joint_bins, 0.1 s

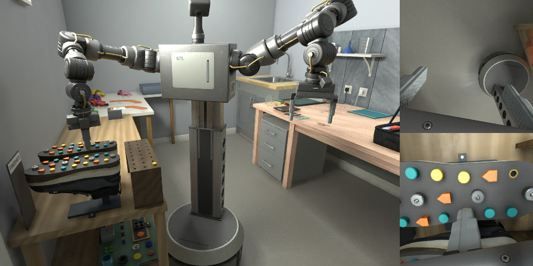R joints 106 33 -120 96 -67 11 -78, 551 -287 207, 1 0 -100, -76 65 -1, 0. L joints -12 122 5 120 -66 23 130, 362 517 329, 0 0 -100, 0 -100 0, 110. Torso joints 804. Base. Camera 1236 422 569, -89 -31 -34, -33 95 -1

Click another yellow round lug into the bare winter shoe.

129 128 128 129 127 129 129 0 129 128 128 128 128 128 128 255 128 128 128 128
